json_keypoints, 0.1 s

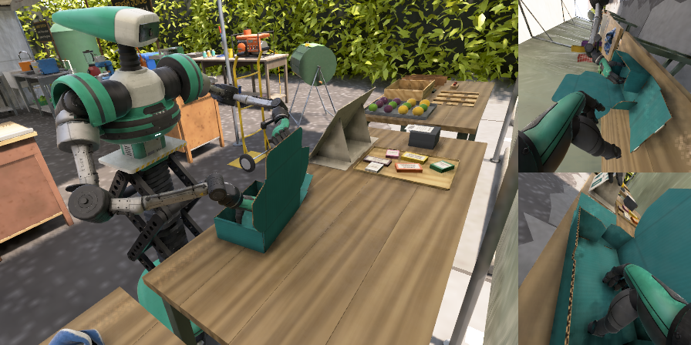R 478 -36 16, 1 1 -100, 46 89 2, 77, tips 14 -5 124, 21 88 125, 4 87 125, -13 85 122, -27 87 110. L 469 268 145, 61 -20 -77, 2 97 -24, 53, tips 15 1 125, 15 -90 128, 6 -44 74, -10 -40 65, -21 -40 59. Base. Camera 945 -679 618, -49 74 -46, 86 51 -9
{"right": {"points": [476.5, -37.9, 136.0, 455.9, -79.4, 15.0, 500.5, 7.0, 16.9], "thumb": [14.5, -4.6, 123.5], "index": [21.0, 87.8, 125.0], "middle": [4.0, 87.5, 124.6], "ring": [-12.8, 85.4, 121.5], "little": [-27.3, 86.9, 109.9]}, "left": {"points": [395.4, 291.6, 237.5, 469.2, 303.2, 136.8, 468.1, 232.5, 154.1], "thumb": [15.0, 0.7, 125.3], "index": [15.1, -90.5, 127.7], "middle": [6.2, -43.6, 74.3], "ring": [-9.6, -40.2, 65.5], "little": [-21.2, -39.5, 59.3]}, "base": [0.0, 0.0, 0.000]}

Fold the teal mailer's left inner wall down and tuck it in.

{"right": {"points": [477.1, -38.2, 126.3, 458.1, -76.0, 6.6, 496.1, -2.4, 6.0], "thumb": [15.5, 9.4, 124.5], "index": [21.0, 86.8, 126.0], "middle": [3.9, 85.9, 124.9], "ring": [-12.8, 85.6, 121.5], "little": [-28.3, 90.4, 108.5]}, "left": {"points": [400.5, 282.6, 235.3, 473.4, 297.1, 134.0, 475.4, 225.4, 152.2], "thumb": [15.0, -0.3, 124.3], "index": [14.9, -96.9, 126.1], "middle": [6.2, -43.7, 75.0], "ring": [-9.7, -40.3, 65.6], "little": [-21.0, -39.6, 59.8]}, "base": [0.1, 0.0, 0.000]}
